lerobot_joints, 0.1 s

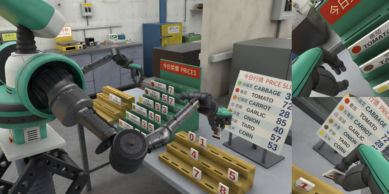R joints 26 57 -11 93 51 -55 11, 584 -425 187, 19 0 -98, 98 -1 19, 1, tips 14 36 125, 24 50 126, 6 53 124, -10 40 59, -21 40 54. L joints 57 31 -39 88 29 -75 34, 653 183 243, 15 -1 -99, -99 -2 -15, 18, tips 15 -30 125, 23 -63 126, 7 -64 126, -10 -40 66, -22 -39 59. Torso joints 285. Base. Camera -191 -930 662, 59 73 -35, 77 -64 -3
{"right_j1.pos": 25.5, "right_j2.pos": 56.6, "right_j3.pos": -11.1, "right_j4.pos": 92.5, "right_j5.pos": 50.6, "right_j6.pos": -55.2, "right_j7.pos": 11.0, "right_grip.pos": 1, "right_thumb_x.pos": 13.9, "right_thumb_y.pos": 35.5, "right_thumb_z.pos": 124.7, "right_index_x.pos": 23.8, "right_index_y.pos": 50.4, "right_index_z.pos": 125.6, "right_middle_x.pos": 6.3, "right_middle_y.pos": 53.4, "right_middle_z.pos": 124.3, "right_ring_x.pos": -9.7, "right_ring_y.pos": 40.0, "right_ring_z.pos": 59.4, "right_little_x.pos": -21.3, "right_little_y.pos": 40.4, "right_little_z.pos": 53.5, "left_j1.pos": 56.9, "left_j2.pos": 30.7, "left_j3.pos": -38.8, "left_j4.pos": 88.3, "left_j5.pos": 28.7, "left_j6.pos": -75.1, "left_j7.pos": 34.0, "left_grip.pos": 19, "left_thumb_x.pos": 15.2, "left_thumb_y.pos": -30.3, "left_thumb_z.pos": 124.8, "left_index_x.pos": 23.3, "left_index_y.pos": -63.2, "left_index_z.pos": 125.6, "left_middle_x.pos": 6.6, "left_middle_y.pos": -63.8, "left_middle_z.pos": 125.5, "left_ring_x.pos": -9.9, "left_ring_y.pos": -40.2, "left_ring_z.pos": 65.7, "left_little_x.pos": -21.8, "left_little_y.pos": -39.3, "left_little_z.pos": 59.2, "t1.pos": 285.1, "forward.pos": 0.0, "left.pos": 0.0, "turn_left.pos": 0.0}

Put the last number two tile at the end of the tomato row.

{"right_j1.pos": 33.9, "right_j2.pos": 50.6, "right_j3.pos": -17.0, "right_j4.pos": 93.6, "right_j5.pos": 43.4, "right_j6.pos": -61.5, "right_j7.pos": 16.3, "right_grip.pos": 0, "right_thumb_x.pos": 17.9, "right_thumb_y.pos": 49.5, "right_thumb_z.pos": 120.7, "right_index_x.pos": 22.6, "right_index_y.pos": 48.0, "right_index_z.pos": 123.8, "right_middle_x.pos": 6.4, "right_middle_y.pos": 49.8, "right_middle_z.pos": 122.7, "right_ring_x.pos": -9.7, "right_ring_y.pos": 41.0, "right_ring_z.pos": 57.5, "right_little_x.pos": -21.3, "right_little_y.pos": 41.4, "right_little_z.pos": 51.6, "left_j1.pos": 49.1, "left_j2.pos": 39.1, "left_j3.pos": -35.4, "left_j4.pos": 96.1, "left_j5.pos": 31.2, "left_j6.pos": -72.0, "left_j7.pos": 33.3, "left_grip.pos": 19, "left_thumb_x.pos": 15.5, "left_thumb_y.pos": -30.5, "left_thumb_z.pos": 124.8, "left_index_x.pos": 23.3, "left_index_y.pos": -63.2, "left_index_z.pos": 125.7, "left_middle_x.pos": 6.6, "left_middle_y.pos": -64.4, "left_middle_z.pos": 125.2, "left_ring_x.pos": -9.9, "left_ring_y.pos": -39.7, "left_ring_z.pos": 65.6, "left_little_x.pos": -21.6, "left_little_y.pos": -39.4, "left_little_z.pos": 59.6, "t1.pos": 285.2, "forward.pos": 0.0, "left.pos": -0.2, "turn_left.pos": 0.0}
